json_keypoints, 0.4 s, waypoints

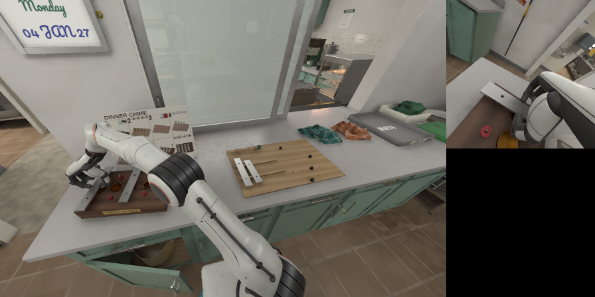R 548 611 996, -4 -1 -100, 13 99 -1, 17, tips 24 39 155, 24 92 156, 9 64 89, -15 61 79, -31 59 72. Base. Camera 25 141 1563, 75 -17 -64, -21 -98 0
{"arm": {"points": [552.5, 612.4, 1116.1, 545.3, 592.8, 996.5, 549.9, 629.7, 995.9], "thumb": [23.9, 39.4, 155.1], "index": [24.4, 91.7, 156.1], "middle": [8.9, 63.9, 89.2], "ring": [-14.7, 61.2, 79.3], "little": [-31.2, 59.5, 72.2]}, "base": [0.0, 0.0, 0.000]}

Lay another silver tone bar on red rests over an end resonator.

{"arm": {"points": [551.9, 612.6, 1108.6, 546.0, 600.7, 988.8, 548.7, 622.4, 988.5], "thumb": [25.6, 62.4, 144.2], "index": [28.3, 70.0, 145.3], "middle": [8.9, 63.3, 89.4], "ring": [-15.1, 61.7, 78.9], "little": [-30.4, 59.1, 72.6]}, "base": [0.1, 0.0, 0.000]}
